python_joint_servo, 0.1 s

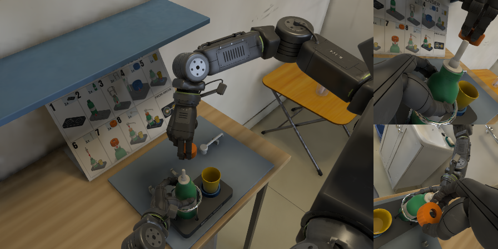R joints 97 24 -92 93 124 -66 -51, 438 38 226, 0 -1 -100, -42 91 -1, 32, tips 12 16 104, 20 62 105, 4 61 105, -8 36 47, -18 35 43. L joints 41 68 -66 122 111 -19 20, 411 96 128, -26 -84 -48, -95 30 -1, 48, tips 14 -9 105, 20 -70 105, 6 -70 105, -9 -36 47, -18 -35 43. Torso joints 700. Base. Camera 121 422 800, 46 -55 -70, -78 -62 -3
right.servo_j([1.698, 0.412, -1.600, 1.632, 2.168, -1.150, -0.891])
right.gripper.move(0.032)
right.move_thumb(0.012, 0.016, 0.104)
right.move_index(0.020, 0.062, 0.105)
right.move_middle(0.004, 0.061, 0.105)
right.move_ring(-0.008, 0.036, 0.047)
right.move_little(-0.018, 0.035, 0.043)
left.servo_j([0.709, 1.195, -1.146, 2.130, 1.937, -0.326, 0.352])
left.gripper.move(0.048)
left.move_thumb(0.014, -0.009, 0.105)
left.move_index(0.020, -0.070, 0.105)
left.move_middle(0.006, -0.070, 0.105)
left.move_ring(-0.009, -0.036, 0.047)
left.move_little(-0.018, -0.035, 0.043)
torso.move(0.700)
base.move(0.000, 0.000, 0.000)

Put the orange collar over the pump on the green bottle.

right.servo_j([1.726, 0.259, -1.551, 1.539, 2.237, -1.241, -0.957])
right.gripper.move(0.018)
right.move_thumb(0.016, 0.051, 0.091)
right.move_index(0.018, 0.042, 0.100)
right.move_middle(0.004, 0.045, 0.099)
right.move_ring(-0.009, 0.036, 0.047)
left.servo_j([0.714, 1.193, -1.154, 2.127, 1.927, -0.331, 0.364])
left.gripper.move(0.033)
left.move_thumb(0.015, -0.041, 0.097)
left.move_index(0.018, -0.053, 0.102)
left.move_middle(0.005, -0.051, 0.100)
torso.move(0.699)
